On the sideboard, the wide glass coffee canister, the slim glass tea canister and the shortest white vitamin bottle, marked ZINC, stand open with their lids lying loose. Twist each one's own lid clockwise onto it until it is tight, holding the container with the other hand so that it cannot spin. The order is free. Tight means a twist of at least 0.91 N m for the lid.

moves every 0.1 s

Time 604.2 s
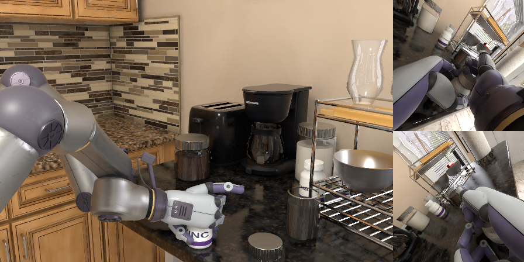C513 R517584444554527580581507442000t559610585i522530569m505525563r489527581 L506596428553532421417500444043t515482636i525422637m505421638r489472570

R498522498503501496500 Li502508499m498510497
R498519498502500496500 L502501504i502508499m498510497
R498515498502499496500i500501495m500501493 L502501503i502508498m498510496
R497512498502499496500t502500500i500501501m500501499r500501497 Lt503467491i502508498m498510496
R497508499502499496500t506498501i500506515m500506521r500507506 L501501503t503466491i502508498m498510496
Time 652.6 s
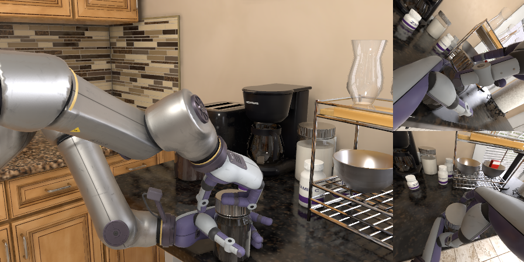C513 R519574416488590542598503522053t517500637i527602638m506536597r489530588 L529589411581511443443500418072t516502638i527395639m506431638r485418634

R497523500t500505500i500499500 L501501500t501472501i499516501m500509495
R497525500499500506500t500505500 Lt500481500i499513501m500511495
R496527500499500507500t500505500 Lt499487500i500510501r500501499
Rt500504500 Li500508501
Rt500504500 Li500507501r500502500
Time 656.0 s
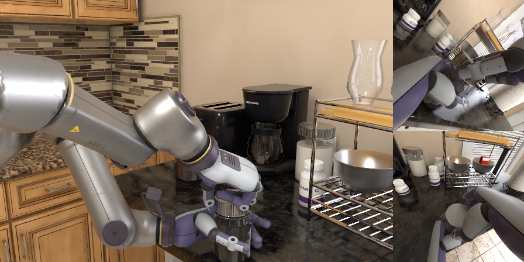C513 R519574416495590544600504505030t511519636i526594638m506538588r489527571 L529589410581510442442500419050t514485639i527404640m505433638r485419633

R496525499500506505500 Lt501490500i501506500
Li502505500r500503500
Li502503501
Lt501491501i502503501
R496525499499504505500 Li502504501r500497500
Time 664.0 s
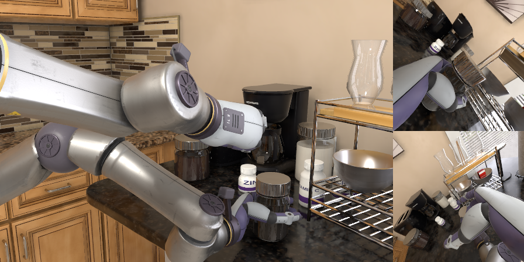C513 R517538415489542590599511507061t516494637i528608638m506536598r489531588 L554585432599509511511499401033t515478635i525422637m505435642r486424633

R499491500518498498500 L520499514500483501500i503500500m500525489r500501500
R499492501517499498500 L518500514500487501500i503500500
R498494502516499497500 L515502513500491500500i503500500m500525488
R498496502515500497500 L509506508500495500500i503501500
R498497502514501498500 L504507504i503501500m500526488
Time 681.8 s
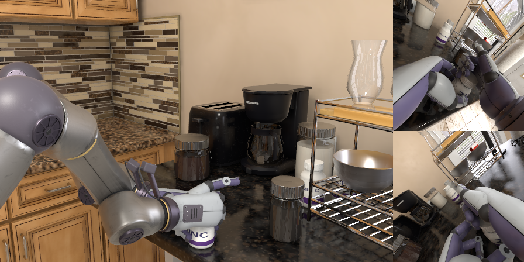C513 R511584447519525595598502480000t559610586i522530569m505529571r489535585 L505596430545537419414496450046t516479637i525416638m505416638r489472571

R498520501504502501500r500499496
R498522501m500501495
R498524501504502501500r500499496
R498525500505502501500m500501495r500499496
R497525500r500499496
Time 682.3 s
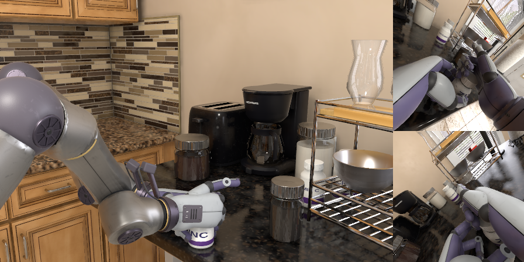C513 R511584448520525595598502479000t559610586i522530569m506528571r489534584 L505596430545537419414496450046t516479637i525416638m505416638r489472571

L501502501500501500500
hold
hold
hold
R499525500506504500500
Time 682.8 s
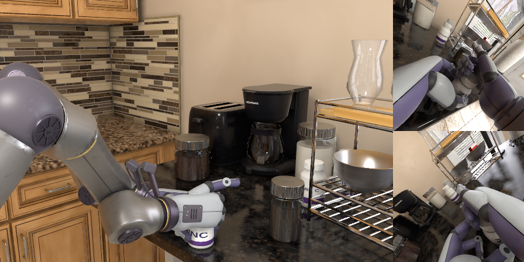C513 R511584448520526595598503479000t559610586i522530569m506528571r489534584 L505596430545537419413496450046t516479637i525416638m506416638r489472571

R499525499506506501500
R500525499506507501500r500499496 L502501500
R500525499506507501500 L502501501500499500500
R500525498506508501500r500499495
R500525498506508500500m500501494 L503502501
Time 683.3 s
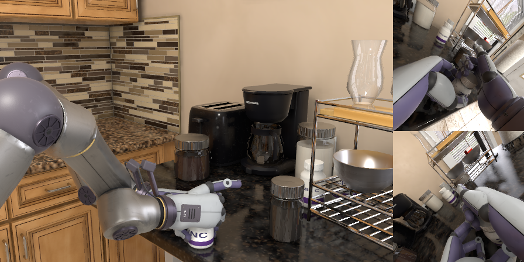C513 R513585447527526593596503471000t559610586i522530569m506527571r489533583 L505596430545537419414495450046t516480637i525417638m505417638r489472571

R500525498506508500500
R501526498506508500500
R501526498506509500500m500502493 L503502501501498500500t501469492i501505499m500521492
R500525498506508500500r500500495
hold
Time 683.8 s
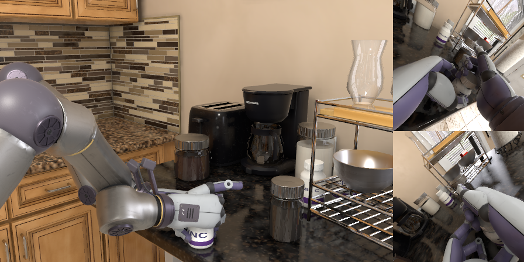C513 R514585447533527591594504465000t559610586i522530569m505526570r489532583 L505596430546537419414496449046t516480637i525417638m506418638r489472571

R499525499506505499500r500500495
hold
Rm500503493
R499525499506505499500r500500495
R499525498506507499500 L503501501
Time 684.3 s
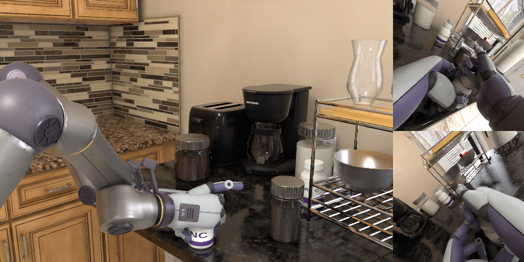C513 R514585447533527590593505464000t559610586i522530569m505526570r489531582 L505596430546537419414496449046t516480637i525417638m506418638r489472571

R500525498506508498500
R500525498506509498500 Li501504499
R500526497506510498500m500503492r500500495 L504502501500498500500
R501526497506510498500
R501526497506510498500
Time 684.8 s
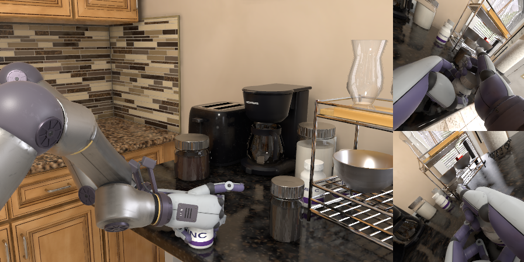C513 R515585446541527587590505457000t559610586i522530569m506524571r489531582 L505596429546537419414496449046t515481637i525418637m506418637r489472571

R501525497506510498500r500500494 Lt503468492i501503500
R501525497506509497500
R500525498506508497500
Rm500504490r500500494
hold
hold
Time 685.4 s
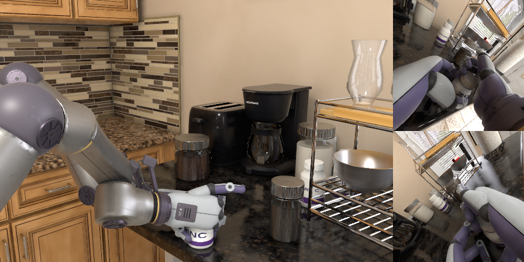C513 R516585445544528585588506452000t559610586i522530569m505523571r489530581 L505596429546537419414496449046t515481637i525418638m505419637r489472571

R499525498506507496500
R500525497506509496500
R501526497505510496500r500500494 L504501501500497500500
R501526497505511496500
R501525497505511495500r500500494
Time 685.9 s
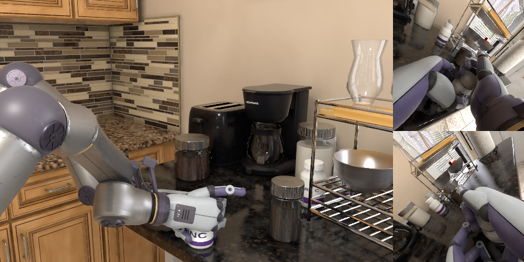C513 R517586444551528581584506445000t559610586i522530569m506523572r489529580 L505596429547537420415496448046t516481637i525418638m506419637r489472571

R501522497506510496500r500500494 L504501501500498500500
R500522497506510496500
R500523497506509496500r500501493
hold
R499522498506506496500r500501493 Lt504468492i501503499m500519493
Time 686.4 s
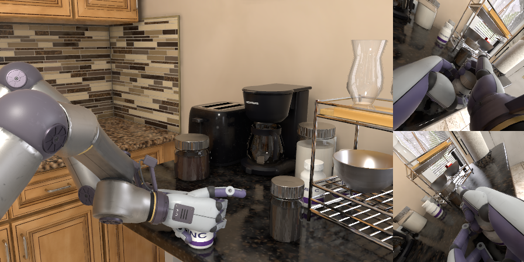C513 R519587443556528578580506440000t559610586i522530569m506523572r489528580 L505596429547537420415495448046t515481637i525418638m506419637r489472571

hold
hold
R498519499506503495500 L503501501
R497515500506501495500 L502501501500499500500
R497511500505500496500
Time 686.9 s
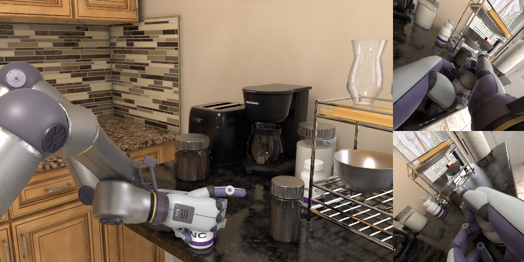C513 R518587443555528578581505441000t559610586i522530569m506523572r489528580 L505596429547537420415496448046t515481637i525418637m506419637r489472571

R497508500504499496500 L502501501500500500500
R497503501504499496500
R497500501504498497500 L501501500499500500500
R497497501503497497500
R498495501502498497500 L501501500500501501500t505467491i501503500
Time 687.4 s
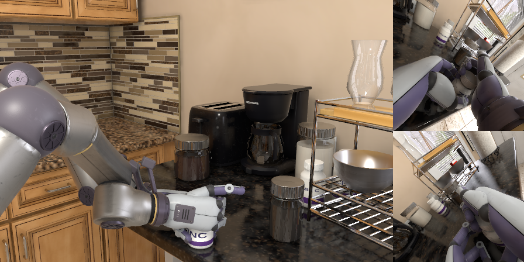C513 R517586444550527582585504447000t559610586i522530569m505523573r489529581 L505596429546537419414496449046t516481637i525418637m506419637r489472571

R499495501
hold
R498497500501500500500 Lt503469492i501504500
hold
R499497500 L501501499
Rm500504488
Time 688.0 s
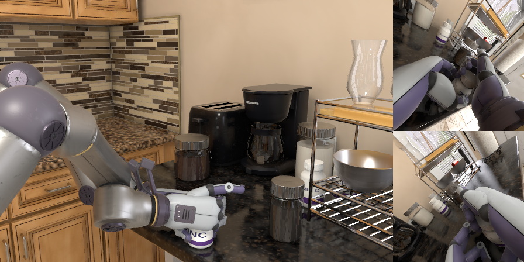C513 R517585444549525584586503449000t559610586i522530569m506523573r489529581 L505596429545537419414496450046t517481637i525417638m506418637r489472571

Rm500504489r500500493 Lt503468492i501504499
Ri500501499r500500494
R498496500500499500500m500503490
R496494501499497499500r500500495
R495493502499495499500i500500499m500503490
R494493502500492500500
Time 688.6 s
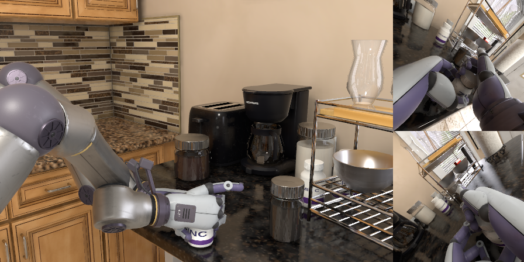C513 R516584445545525586588502453000t559610586i522530569m506524574r489530582 L505596429545537419414496450046t517481637i525418637m506419637r489472571

R493493502500489500500t501500500m500503490r500499494 Lt502468492i501503500
R492494503499487500500t502499500 L501503500499500501500
R492495503499487500500t502499500
R492496502499487500500t503499500 Lt499467492i501501500m500517495
R492496501499487501500 L501503499
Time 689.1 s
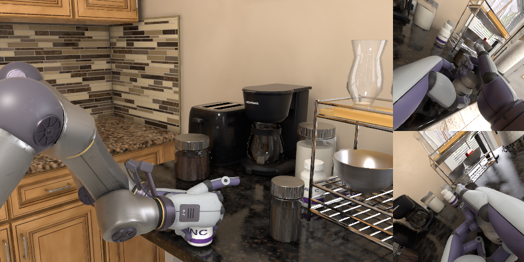C513 R512584447525524594597501475000t561609586i522530569m506525576r489530583 L505596430546537419414496449046t520482637i525419637m506420636r489472571

R493497500499488501500t502499501 Lt498467491i501501500
R496498499499493501500m500501490 Lt497467491i501501500
Rt501499501 Li501501500
R498497499498499500500 Li501501500
Rt501500500 Li501501500
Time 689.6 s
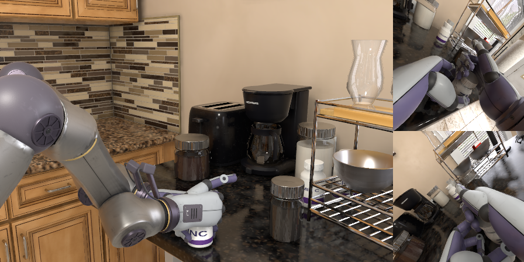C513 R510583448514524596599502485000t564608587i522530569m505526572r489530583 L505596429546537419414496449046t519482637i525419637m505420636r489472571

Rt501500500 Li501501500
Li502501500
Lt498467491i502501500
Li502501500
Rm500500494r500499494 Lt497467491i502501500
Rt502499500i500502507m500502502r500501499 Li502501500
Rt504498501i500507518m500507515r500505506 Li502501500
Rt506497501i500513525m500514525r500508510 Li502501500
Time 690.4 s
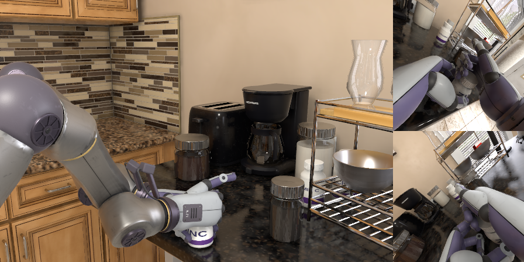C513 R509583448514524596599501486000t566607587i522532577m506529577r489532586 L505596429546537419414496449046t516481637i525418638m506418637r489472571

Ri500511519m500513522 Lt500468491i502503499
R500499499i500507510m500508512r500505506 Li501504500m500520493
Ri500503504m500505506r500504504 Li501504500m500521493
R500499500501500500500r500502502 Li501505499
Lt501470492i501505499
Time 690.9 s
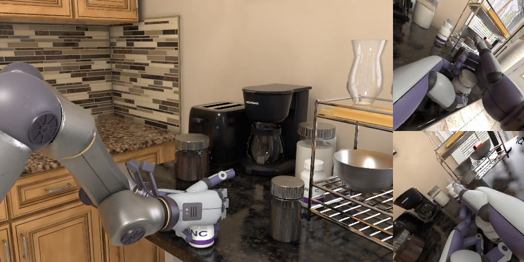C513 R509583447513525596599502486000t571605588i523544596m506543600r488541596 L505596429545537419414495450045t516479636i525417638m505417638r489472571

R500499501501500500500r500499499 Li501505499
Li501505499
Ri500501501m500501501r500501501 Li501505499
Rr500501501 Li501505499
Rt498501500 Li501505499
Rt496502499 Li501505499
Rt495503499m500500499 Li501505500
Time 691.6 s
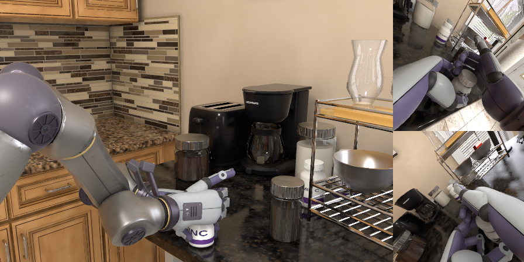C513 R509582448513524596599502486000t569606588i523545597m506544601r488541596 L505596429545537419414495450045t516479636i525417637m506417638r489472571

Rt495503499i500500499 Li501505500
Rt495502499i500499498m500499498r500499499 Li501505500
Li501505499m500522492
Rt497501499m500499498 Li501505499
Rt497501499i500499498r500499499 Li501505499
Rm500499498r500499499 Li501505499
Rr500499499 Li501505499
Ri500499498m500499498r500499499 Li501505499
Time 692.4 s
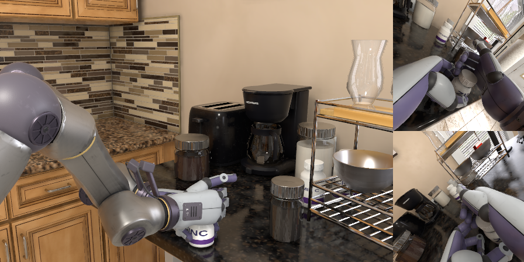C513 R509582448513524596599502486000t560610585i523543593m505542597r489539594 L505596429545537419414495450045t517479636i525417637m506417638r489472571

Rr500499499 Li501505500
Rm500499498r500499499 Li501505500
Ri500499498r500499499 Li501505500
Rm500499498r500499499 Li501505499
Rr500499499 Li501505499
Ri500499498m500499498r500499499 Li502505499
Rr500499499 Li502505499
Rm500499498r500499499 Li502505499
Ri500499498r500499499 Li502505499
Rm500499498r500499498 Li502505500
Li502504500
Ri500500498m500499498 Li502505500
Ri500500499 Li502505499
Rt501500500 Li502505499
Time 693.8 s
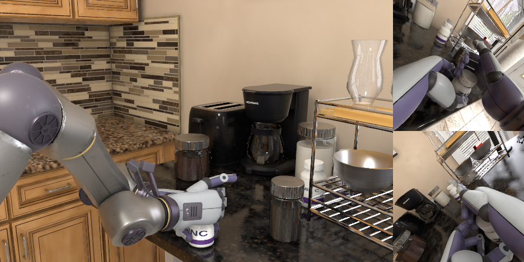C513 R509582448513524596599502486000t560610586i523540587m505539590r489536591 L505596429545537419414496450045t516479636i525417638m505417638r489472571

Rt502499501i500500499 Li502505499
Rt503499501m500500499 Li502504500
Rt503499501 Li502504500
Li502505499
Ri500500499m500500499 Li502505499
Li502505499
Li502504500
Rm500500499 Li502504500
Li502505500
Li502505499
Rt501500500i500501501m500501501r500501501 Li502505499
R500500501t500500499r500501500 Li502505499
R501500501t499500500 Li502505500
Rt498501500 Li502505500
Rt497501500i500499497m500499497r500499497 Li502505499
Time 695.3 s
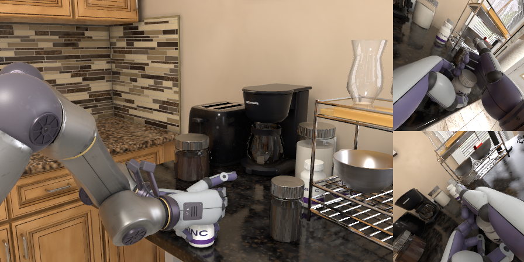C513 R509582448513524596599502486000t563609586i523541587m506540589r489537592 L505596429545537419414495450045t517479636i525416638m506417638r489472571

Li502505499
Li502505499
Rr500499498 Li502505500
Ri500500498m500500498 Li502505500
Rt499500499 Li502505499
Li502505499
Ri500500498m500500498 Li502505499
Li502505500
Rr500499498 Li502505500
Ri500500498m500500497 Li502505500
Li502505499
Rr500499498 Li502505499
Ri500500497m500500497 Li502505499
Li502505499
Rm500500497r500499497 Li502504499
Ri500500497m500500497 Li502504500
Li502505500
Ri500500497m500500497 Li502505500
Ri500500497m500500497 Li502505499
Rm500500496r500499497 Li502505499
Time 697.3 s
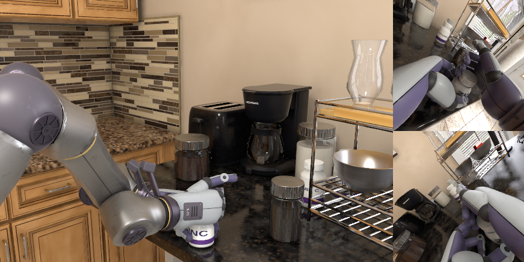C513 R509582448513524596599502486000t559610585i523537582m506536584r489535588 L505596429545537419414496450045t517479636i525417638m506417638r489472571

Ri500500497m500500496 Li502504499
Ri500500497m500500496 Li502504500
Ri500500496m500500496 Li502504500
Ri500500496m500500496r500499497 Li502505500
Ri500500499m500501499r500500498 Li502505499
R500500501i500500499m500501499 Li502505499
Ri500500496m500500495r500499496 Li502504499
R500500502 Li502504499
Ri500500495r500499496 Li502505500
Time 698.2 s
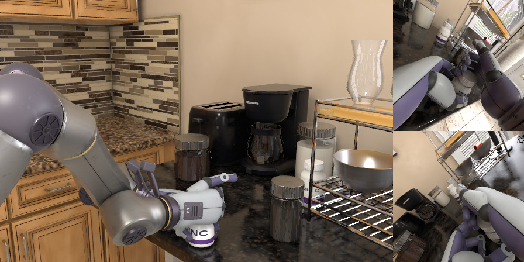C513 R510582448513524596599502486000t559610585i523535579m506534581r489535587 L505596429545537419414496450045t517479636i525416638m506417638r489472571

R501501502i500500495m500500495r500499496 Li502505500
Rm500500495r500499496 Li502505500
Ri500500495m500500495r500499496 Li502505499
Rm500500495r500499496 Lt499471492i502505499
Ri500500495m500500495 Li502505499
Rm500500495r500499496 Li502505499
Ri500500495m500500495 Li502505500
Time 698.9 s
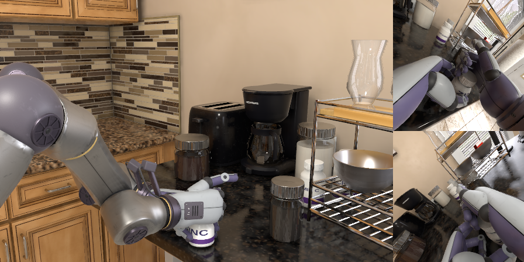C513 R510582449513524596599502486000t559610585i522533575m506531576r489534586 L505596429545537419414495450045t517479636i525416638m505417638r489472571

Rm500500495r500499496 Li502504500
Ri500500495m500500495 Li502505500
Rm500500495 Li502505499
Ri500500495m500501495r500499496 Li502505499
Rm500501495 Li502505499
Ri500501495m500501495 Li502504499
Rm500501495 Li502504500
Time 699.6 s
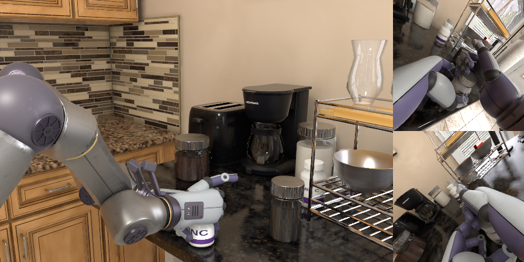C513 R510582449513524596599502486000t559610585i522530569m505528570r489533585 L505596429545537419414495450045t517479636i525416637m506417638r489472571

Ri500501497m500501495r500499496 Li502504500
Rm500501495 Li502505500
Rm500501495 Lt498471492i502505499m499522491
Rm500501495 Li502505499
Rm500501495 Li502504499
Rm500501495r500499496 Li502504500
Li502504500
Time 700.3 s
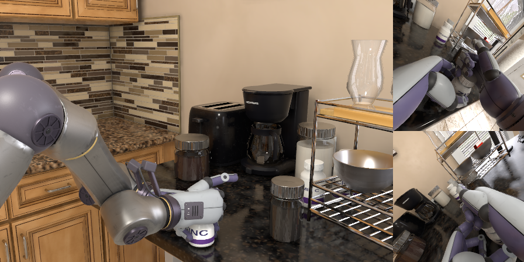C513 R510582449513524596599502486000t559610585i522530569m506526564r489533585 L505596429545537419414495450045t517479636i525416638m506417637r489472571

Li502504500
Li502504500
Li502505500
Li502505500
R499501499 Li502504499
R499501498499500501500 Li502504499
R500502498 Li502504499
R500503498 Li502504500
R500505498500501501500 Li502504500
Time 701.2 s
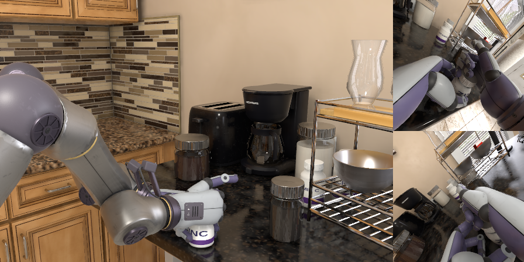C513 R510583448513525596599502486000t559610585i522530569m506526563r489533585 L505596429545537419414496450045t516479636i525417638m506417637r489472571

R500506498 Li502504500
R499509498501502500500 Li502504499
R499511498 Li502504499
R499513499501501501500 Li502504499
R499515499502502502500r500499495 Lt500471493i502504500
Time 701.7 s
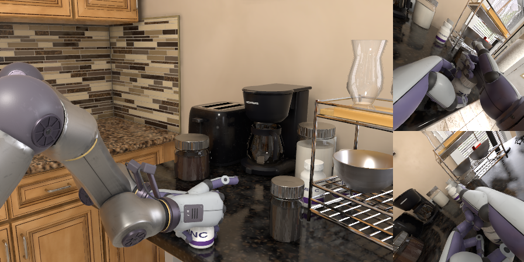C513 R510584448515525596599502484000t559610585i522530569m506526563r489533585 L505596429545537419414496450046t515479636i525417638m505417637r489472571

R498518499 Li502504500
R498520500503502501500 Li502504500
R498523499504502501500 Lt501470492i502504499m499522492
R498525499 Li502504499m499522492
R498527499504502502500 Li502504499m499522492
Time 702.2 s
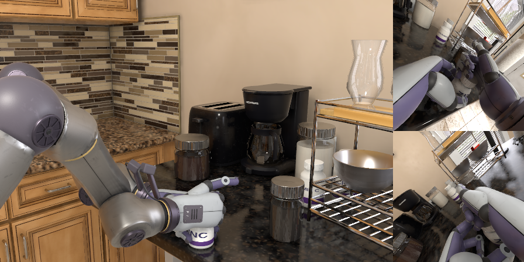C513 R510584447516525596599502483000t559610585i522530569m505526562r489532585 L505596429545537419414495450046t515479637i525417638m505417637r489472571

R498528499 Li502504500m499522492
Li502504500m499522492
Lt502470492i502504500m499522492
Li502504499m499522492
R498527499506502501500 Li502504499m499522492
Li502504499m499522492
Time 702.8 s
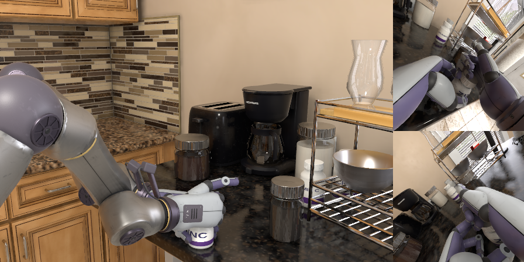C513 R510584447516525595598503483000t559610585i522530569m506526562r489532585 L505596429545537419413495450046t515479637i525417638m505417637r489472571

Li502504500m499522492
R498527499505503501500 Li502504500m499522492
R499528499505505501500 L501500501500499500500i502504500m499522492
R500527498506506501500 L502500501i502504499m499522492
R500527498506507501500 Li502504499m499522492
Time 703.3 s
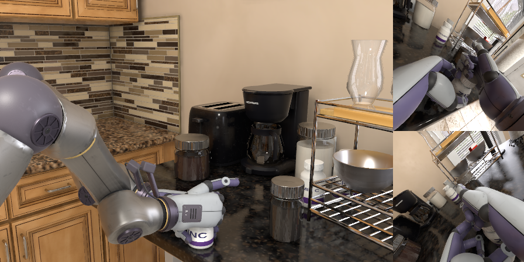C513 R511584447519526595598503479000t559610585i522530569m505525562r489532584 L505596429545538419414496450046t515480637i525417638m506417637r489472571

R501527498506508501500r500499495 L502500502i502504499m499522492
R501527498506508501500 Li502503499m499522492
R501527498505508501500 L503500502t503470492i502503499m499521492
R501527497505508501500 L503500502499498500500i502503500m499521492
R501527497506508501500r500500495 L504500502i502503500m499521492
